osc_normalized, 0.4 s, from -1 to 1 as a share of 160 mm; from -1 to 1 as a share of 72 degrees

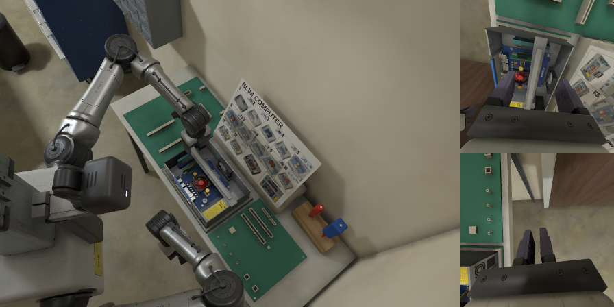R 323 -67 99, 31 -48 -82, -84 -54 0, 13. L 428 308 201, 0 2 -100, 90 43 1, 73. Base. Camera 359 -243 1254, 16 42 -90, 98 -20 8

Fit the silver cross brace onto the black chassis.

[0.000, 0.000, 0.000, 0.000, 0.000, 0.000, 0.73, -0.200, 0.404, 0.328, 0.000, 0.000, 0.000, -0.99, 0.000, 0.000, 0.000]
